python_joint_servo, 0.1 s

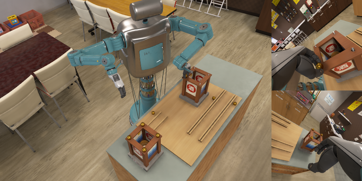R joints 108 89 -89 131 75 -74 44, 400 -361 1156, 0 0 -100, 100 0 0, 46, tips 15 16 124, 21 77 125, 5 77 125. L joints 107 15 -112 95 114 -105 -159, 384 138 1054, 0 0 -100, 57 -82 0, 21, tips 16 -29 124, 24 -66 125, 7 -65 125. Torso joints 382. Base. Camera 1279 -565 2101, -65 22 -73, 42 90 -10
right.servo_j([1.891, 1.559, -1.546, 2.293, 1.313, -1.292, 0.769])
right.gripper.move(0.046)
right.move_thumb(0.015, 0.016, 0.124)
right.move_index(0.021, 0.077, 0.125)
right.move_middle(0.005, 0.077, 0.125)
left.servo_j([1.863, 0.266, -1.953, 1.665, 1.984, -1.839, -2.781])
left.gripper.move(0.021)
left.move_thumb(0.016, -0.029, 0.124)
left.move_index(0.024, -0.066, 0.125)
left.move_middle(0.007, -0.065, 0.125)
torso.move(0.382)
base.move(0.000, 0.000, 0.000)

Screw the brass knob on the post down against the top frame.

right.servo_j([1.889, 1.560, -1.548, 2.295, 1.311, -1.290, 0.771])
left.servo_j([1.836, 0.324, -1.949, 1.549, 2.162, -1.775, -2.480])
left.gripper.move(0.025)
left.move_thumb(0.016, -0.027, 0.124)
left.move_index(0.024, -0.069, 0.125)
left.move_middle(0.007, -0.068, 0.125)
torso.move(0.383)
